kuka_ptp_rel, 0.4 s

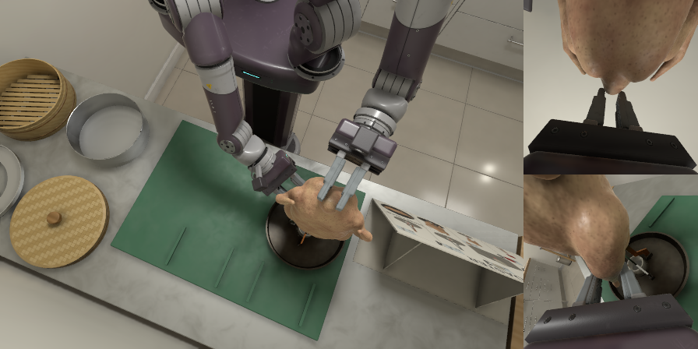R joints -51 32 68 54 -46 -40 -124, 328 308 152, 10 87 -49, 78 -37 -50, 35. L joints 59 -3 30 139 -65 -72 8, 382 348 400, 98 -5 -21, 6 99 8, 22. Torso joints 862. Base. Camera 556 299 891, -30 -13 -94, -47 88 2

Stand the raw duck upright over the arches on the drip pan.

R: PTP_REL {A1 0.08, A2 8.13, A3 -2.15, A4 -3.09, A5 2.10, A6 -2.11, A7 -2.95}
R: GRIP(23.9)
L: PTP_REL {A1 -0.15, A2 5.73, A3 5.91, A4 -2.89, A5 2.61, A6 -3.80, A7 -8.28}
L: GRIP(17.0)
SET_torso({t1 -1.2})
